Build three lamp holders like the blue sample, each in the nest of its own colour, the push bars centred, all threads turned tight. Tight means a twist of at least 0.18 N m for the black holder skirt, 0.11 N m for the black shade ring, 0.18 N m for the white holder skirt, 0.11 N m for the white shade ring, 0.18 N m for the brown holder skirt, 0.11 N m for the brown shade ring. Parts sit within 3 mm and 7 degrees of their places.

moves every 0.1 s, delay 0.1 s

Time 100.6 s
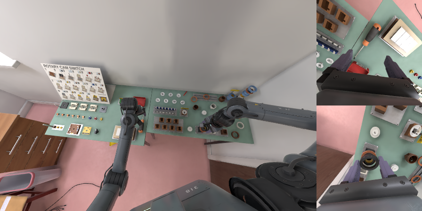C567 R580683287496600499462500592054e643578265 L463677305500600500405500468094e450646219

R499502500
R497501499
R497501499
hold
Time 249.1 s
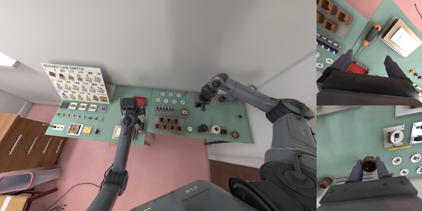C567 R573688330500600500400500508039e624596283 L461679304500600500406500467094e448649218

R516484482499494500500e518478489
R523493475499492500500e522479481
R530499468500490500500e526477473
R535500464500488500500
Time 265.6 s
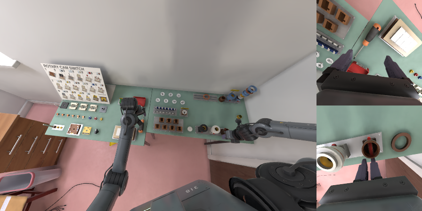C567 R615700271500600500599500489013e645563253 L461680304500600500406500467094e448649218

R500500496
hold
hold
hold
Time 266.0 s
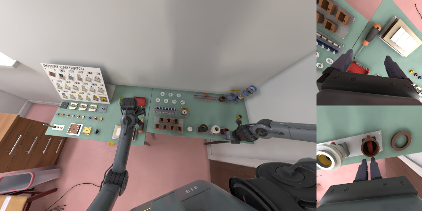C567 R615700270500600500599500489013e645563253 L461680304500600500406500467094e448649218

R499489500500500500536
R499476500
R499467500
R497465501500499500500
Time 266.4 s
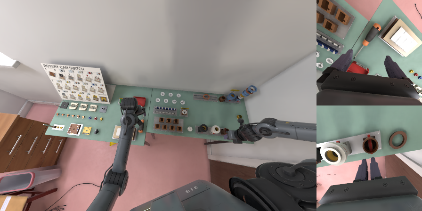C567 R615691270501600500599499488013e646556249 L461680304500600500406500467094e448649218

R487472504500497500500
R475484507500494500500
R462494510500491500500
R454499512499488500500
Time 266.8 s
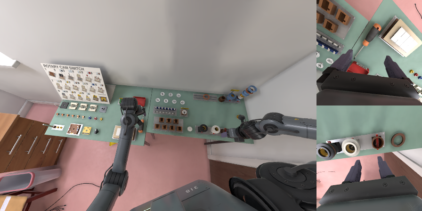C567 R605683273501600500600499497049e645554249 L461680303500600500406500467094e448649218

R449501514500487500500
R448501515500487500500
R448501515500487500500
R448501514500487500500
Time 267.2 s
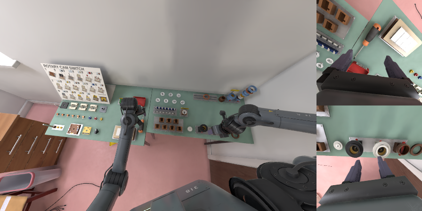C567 R582683279500600500598499517049e642574262 L461680304500600500406500467094e448649218

R448501514500488500500
R451502514500488500500e469544537
R459506511499490500500
R469512509500492500500e473524524
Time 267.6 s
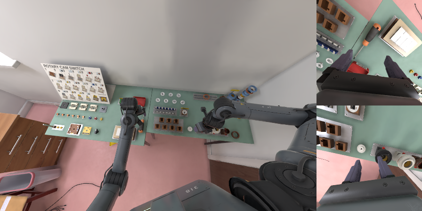C567 R561684285500600500594500534049e630593277 L461679304500600500406500467094e448649218

R483523504500495500500e482515514
R494533501
R500533500
R500527499
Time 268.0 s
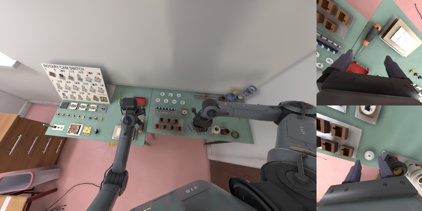C567 R559694288500600500592500538049e627598281 L463677305500600500405500468094e450646219

R500516500
hold
hold
hold
hold
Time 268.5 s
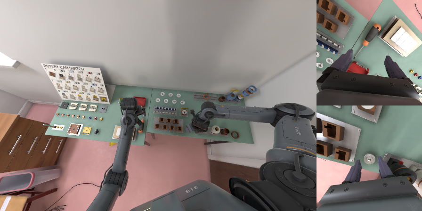C567 R556701287500600500592500539049e624602280 L461680304500600500406500467094e448649218

R500504501
R501508502
R501510501
R500509500
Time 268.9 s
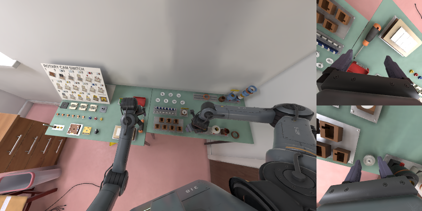C567 R559701288500600500593500538049e626600280 L463677305500600500405500468094e450646219

R500506500
hold
hold
R500499500500500500480
hold
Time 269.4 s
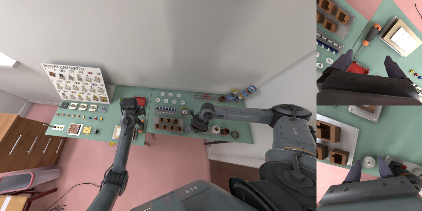C567 R556705287500600500592500539049e623604279 L461680304500600500406500467094e448649218

hold
hold
hold
hold
hold
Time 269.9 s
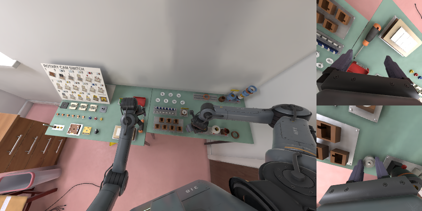C567 R556705287500600500592500538035e623604279 L461680304500600500406500467094e448649218

hold
R500489500500500500492
R500476500
R500462501
R500454500
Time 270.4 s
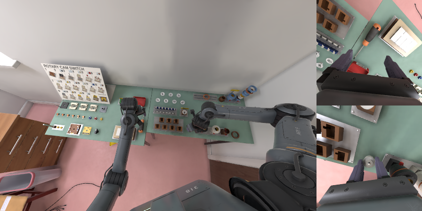C567 R556698287500600500592500538035e625600280 L461680304500600500406500467094e448649218

R504458500500498500500
R510467499500496500500e510478498
R521480497499491500500e517475489
R533492497499486500500e524471478
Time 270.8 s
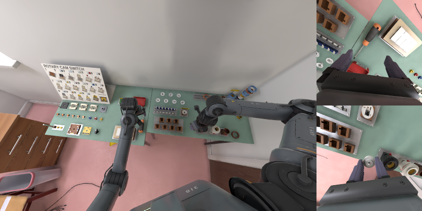C567 R562678288500600501591500542035e633587278 L463677305500600500405500468094e450647219

R544498496500481500500
R550499495500477500500
R553500494500476500500
R554501495500476500500
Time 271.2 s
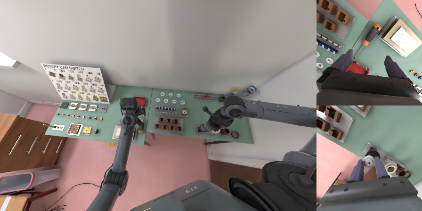C567 R582677286500600500574500568035e645571263 L463677305500600500405500468094e450646219

R554501496500476500500
R553500496500476500500
R551500496500477500500
R548501495500478500500
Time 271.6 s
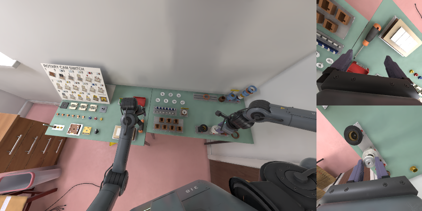C567 R600680283500600500549500587035e646562251 L461680304500600500406500467094e448649218

R540506496501482500500
R529513497500487500500
R515519498500492500500
R505521500
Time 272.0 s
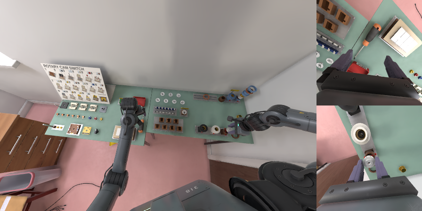C567 R619684281500600500522500598035e646555246 L461680303500600500406500467094e448649218

R500514500
R500505500
hold
hold
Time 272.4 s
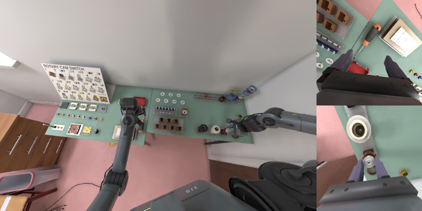C567 R619689281500600500521500598035e646557248 L461680304500600500406500467094e448649218

hold
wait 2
R500503500
R499506501
R499507500
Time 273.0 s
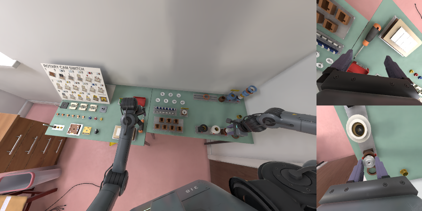C567 R619689281500600500521500598035e646558248 L461680304500600500406500467094e448649218

R500506500
R500504500
hold
hold
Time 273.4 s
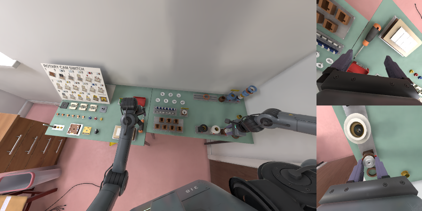C567 R619692281500600500521500598035e646560250 L461680304500600500406500467094e448649218

hold
R500504500
R500508500500500500510
hold
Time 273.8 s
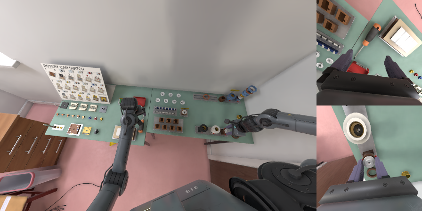C567 R619694281500600500521500598035e646561250 L461680304500600500406500467094e448649218

hold
R500500500
hold
hold
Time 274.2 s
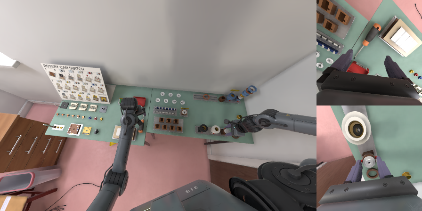C567 R619694281500600500521500598045e646561251 L461680304500600500406500467094e448649218

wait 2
R500490501
R503481502500500500495e502490487
R511482508e502491487
R519488515500502500500e500494495
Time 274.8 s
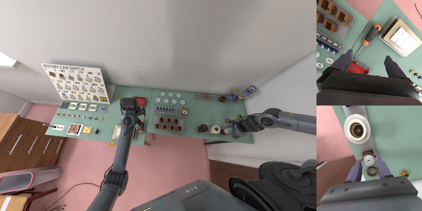C567 R620689282500600500521500598045e646558247 L461680304500600500406500467094e448649218

R528494522499503500500
R535499527500503500500
R539502530500504500500
R541502530500504500500
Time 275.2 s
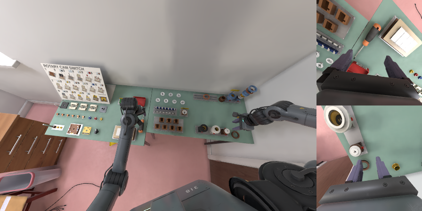C567 R631687291500600500524500597040e646558248 L461679304500600500406500467094e448649218

R541502531500503500500
R539502530500504500500
R534503527500504500500
R529506522
